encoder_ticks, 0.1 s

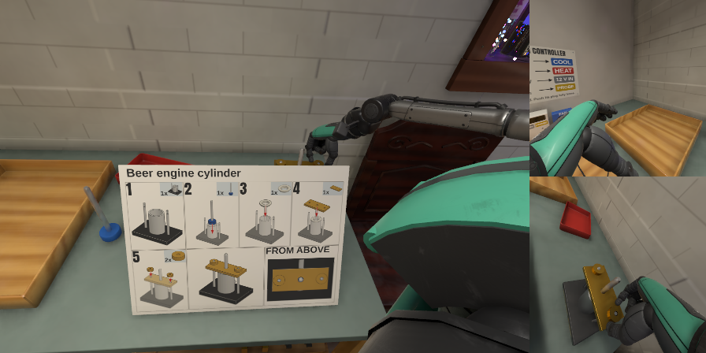R joints 75 106 -86 102 95 -37 -6, 405 -544 143, -1 0 -100, 100 0 -1, 19, tips 15 23 125, 15 71 125, 6 43 71, -10 41 63, -22 40 57. L joints -9 10 12 137 20 -50 36, 485 249 204, 61 -41 -67, -78 -48 -41, 96, tips 15 12 123, 21 -106 124, 4 -106 125, -13 -107 122, -28 -104 102. Torso joints 273. Base. Head -41 37. Camera 107 -57 555, 54 -53 -66, -65 -75 6
2896,3250,1072,3212,3133,1626,1985,19,15,23,125,15,71,125,6,43,71,-10,41,63,-22,40,57,1942,2160,2187,3603,2272,1479,2454,96,15,12,123,21,-106,124,4,-106,125,-13,-107,122,-28,-104,102,273,0,0,2048,1580,2468

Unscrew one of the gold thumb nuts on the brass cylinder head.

2895,3250,1072,3212,3133,1626,1986,17,16,27,125,15,67,125,6,44,73,-10,41,66,-22,40,59,1942,2160,2187,3603,2272,1479,2454,96,15,12,123,21,-106,124,4,-106,125,-13,-107,122,-28,-104,102,273,0,0,2048,1580,2468
